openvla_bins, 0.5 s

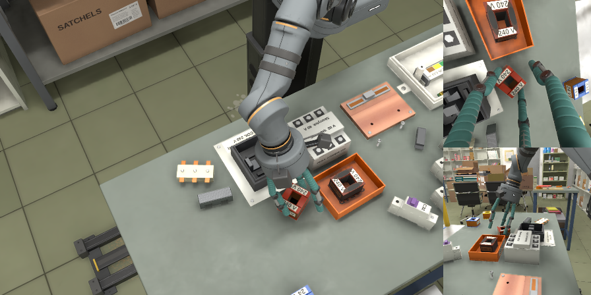R 182 120 1077, 36 64 68, 75 24 -62, 72. Camera 2072, -5 -51 -86

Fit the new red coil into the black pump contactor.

119 97 93 141 144 160 138
